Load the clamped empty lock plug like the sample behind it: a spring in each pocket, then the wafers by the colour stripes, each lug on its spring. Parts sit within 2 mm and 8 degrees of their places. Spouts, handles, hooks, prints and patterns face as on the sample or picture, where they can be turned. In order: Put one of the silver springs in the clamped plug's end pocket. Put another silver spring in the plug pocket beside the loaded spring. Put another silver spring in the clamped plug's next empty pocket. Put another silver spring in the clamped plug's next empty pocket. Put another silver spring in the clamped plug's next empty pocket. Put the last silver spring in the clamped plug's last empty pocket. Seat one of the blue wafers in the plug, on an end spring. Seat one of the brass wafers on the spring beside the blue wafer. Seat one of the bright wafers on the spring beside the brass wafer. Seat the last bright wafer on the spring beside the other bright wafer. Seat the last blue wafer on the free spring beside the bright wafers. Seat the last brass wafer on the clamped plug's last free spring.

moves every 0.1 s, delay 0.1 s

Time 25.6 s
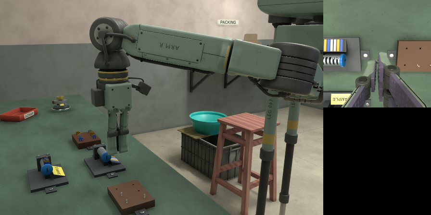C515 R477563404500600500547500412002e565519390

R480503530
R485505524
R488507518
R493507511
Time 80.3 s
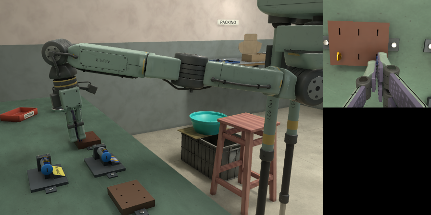C515 R441575451510599505550499413001e525527447

R505495502497500508500
R505495503495499510500
R506495504493500512500
R504495502495500509500
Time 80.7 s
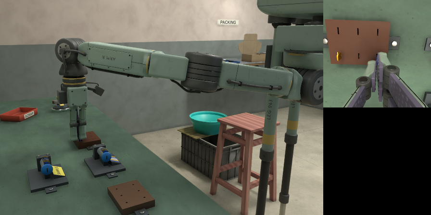C515 R442574452496600498550500413001e531525428

R500496500
R497496498503500494500
R495496498507500488500
R495496497508499487500
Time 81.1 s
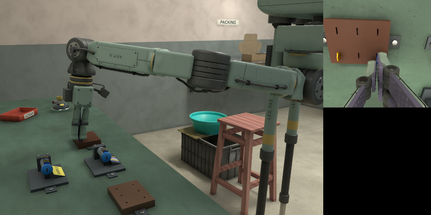C515 R442574452491599495550500413001e532524425

R495496498506499490500
R495496498504500493500
R498496499503500496500
R502496500501500498500e495498530
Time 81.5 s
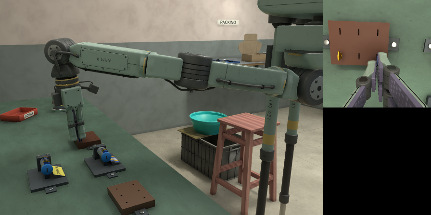C515 R441575451509599505550500413001e525527446

R501496501e501498502
R501496501498500503500e506497465
R503495502497500506500e513498444
R504495502496500508500e514496451
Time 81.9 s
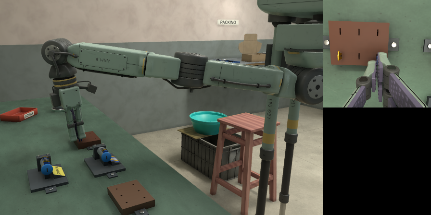C515 R441575451510599505550499413001e525526447

R505496502496500508500e513493462
R505496503495500510500e516492465
R506496503494500512500e516493466
R503496502495500509500
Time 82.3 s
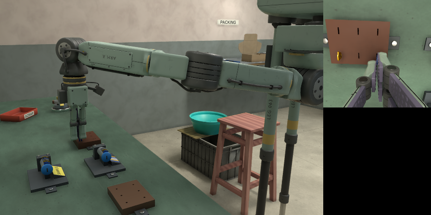C515 R442574452496600497550500413001e531524428

R500497500499500502500
R497497498504500493500
R496497498507500488500
R496497498505500491500
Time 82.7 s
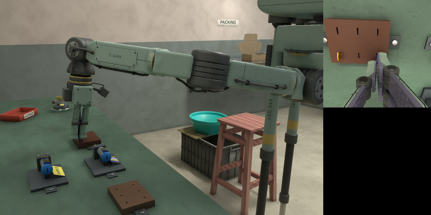C515 R442574452492600495550500413001e532524426

hold
hold
hold
R500500500500500500500
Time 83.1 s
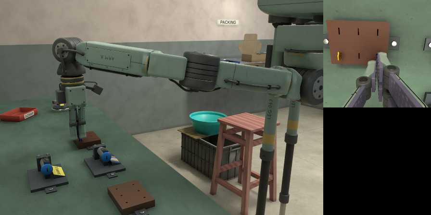C515 R442574451501600500550500413000e529525433

hold
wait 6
R500500500500500500516
hold
hold
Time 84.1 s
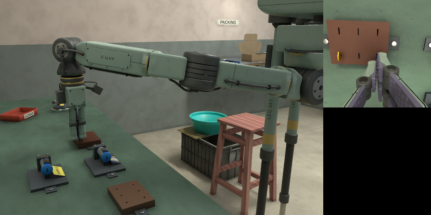C515 R442574451501600500550500413001e529525433

hold
hold
hold
R500500500500498500500
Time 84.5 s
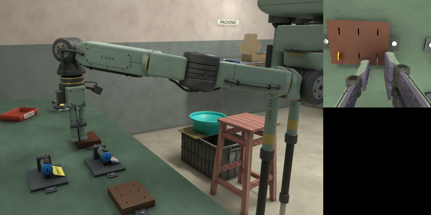C515 R442574451501600500550500413022e529525433

R500499499500486500500
R500497498500471500500
R502498498500456499500
R504500499500446497500
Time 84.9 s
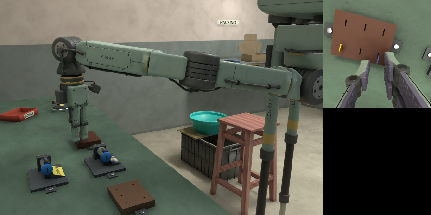C515 R442573451501600500572500431022e529525433

R505502500500441496500
R505503501499439496500
R504504501499445497500
R502503500499453497500
